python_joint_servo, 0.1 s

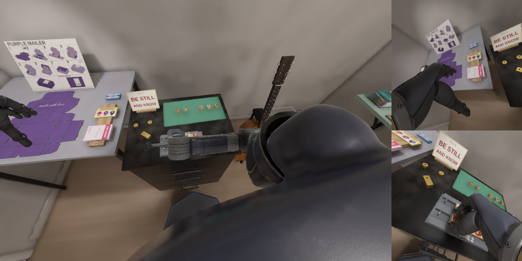R joints 45 38 -103 120 0 -100 91, 393 -82 876, 6 14 -99, 92 -39 0, 10, tips 15 29 124, 15 64 125, 6 44 67, -10 41 59, -22 40 54. L joints 55 84 -54 101 66 -97 35, 511 264 1141, 0 0 -100, -100 0 0, 96, tips 15 12 123, 21 -106 124, 4 -106 125, -13 -107 122, -28 -104 102. Torso joints 596. Base. Head -31 57. Camera 93 -35 1443, 47 -28 -84, -51 -86 0
right.servo_j([0.783, 0.660, -1.796, 2.091, -0.003, -1.739, 1.581])
right.gripper.move(0.010)
right.move_thumb(0.015, 0.029, 0.124)
right.move_index(0.015, 0.064, 0.125)
right.move_middle(0.006, 0.044, 0.067)
right.move_ring(-0.010, 0.041, 0.059)
right.move_little(-0.022, 0.040, 0.054)
left.servo_j([0.964, 1.467, -0.949, 1.770, 1.148, -1.695, 0.609])
left.gripper.move(0.096)
left.move_thumb(0.015, 0.012, 0.123)
left.move_index(0.021, -0.106, 0.124)
left.move_middle(0.004, -0.106, 0.125)
left.move_ring(-0.013, -0.107, 0.122)
left.move_little(-0.028, -0.104, 0.102)
torso.move(0.596)
base.move(0.000, 0.000, 0.000)
head.move(-0.534, 0.996)

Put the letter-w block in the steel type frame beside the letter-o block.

right.servo_j([0.817, 0.652, -1.844, 2.070, -0.021, -1.700, 1.594])
right.gripper.move(0.000)
right.move_thumb(0.016, 0.035, 0.123)
right.move_index(0.016, 0.058, 0.124)
right.move_ring(-0.010, 0.041, 0.060)
right.move_little(-0.021, 0.040, 0.054)
